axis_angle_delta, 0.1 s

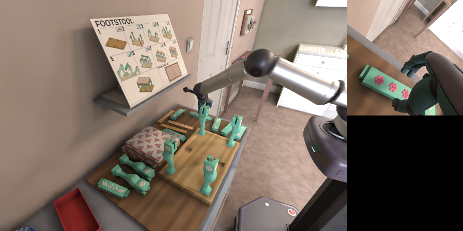R 630 -287 65, 2 -3 -100, -17 -99 2, 53, tips 15 13 124, 24 81 125, 6 81 125, -10 40 66, -21 39 59. Base. Camera 467 678 659, 29 -78 -55, -93 -36 1

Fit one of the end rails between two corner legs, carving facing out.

position: 0.6 -0.4 -0.8; rotation: 0.52 0.43 0.74 2.3; gripper: 5.3; thumb: 0.0 0.0 0.0; index: 0.0 0.0 0.0; middle: 0.0 0.0 0.0; ring: 0.0 0.0 0.0; little: 0.1 0.0 0.0
